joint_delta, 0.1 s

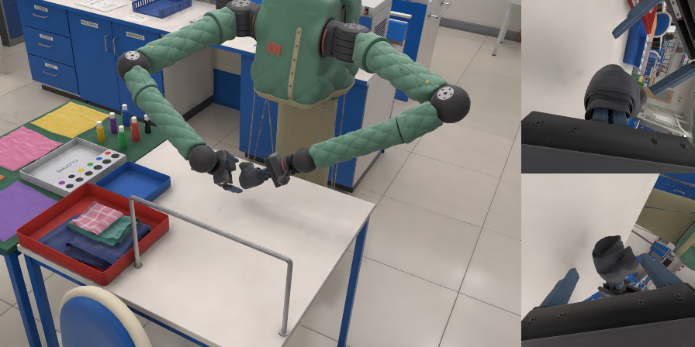R joints 84 20 -102 87 133 -85 -57, 652 88 135, -73 18 -66, -63 -53 56, 103. L joints 95 59 -131 127 155 0 172, 593 123 106, 25 -83 -50, -4 -52 85, 3. Torso joints 726. Base. Camera 2056 918 1242, -74 -39 -56, -49 87 4

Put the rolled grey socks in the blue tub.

R499498491506504508496504 L500500500500501500501497 B500500500
